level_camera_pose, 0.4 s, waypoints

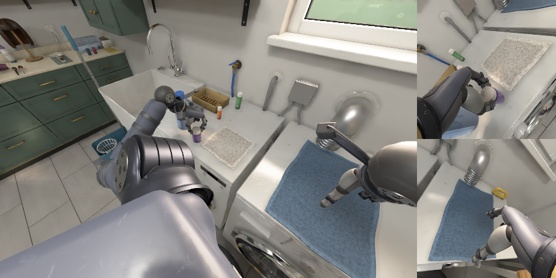R 320 341 146, 0 100 0, 88 0 47, 96, tips 15 -12 123, 24 105 124, 6 106 125, -10 40 66, -22 39 60. L -55 466 494, 0 100 -1, -88 0 -47, 34, tips 15 -20 124, 24 -68 125, 7 -70 125, -10 -40 63, -21 -39 57. Base. Head 62 47. Camera 539, 0 73 68, 100 0 0
R580585286500600500588500547096t500500500i500500500m500500500r500500500l500500500 L486616373500600499412500453034t500500500i500500500m500500500r500500500l500500500 B500500500 E500500

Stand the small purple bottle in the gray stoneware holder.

Ri499500500l500500501 L492608384500600499412500453018t501488498i499506499m500507498r500500496l500500497 E499500
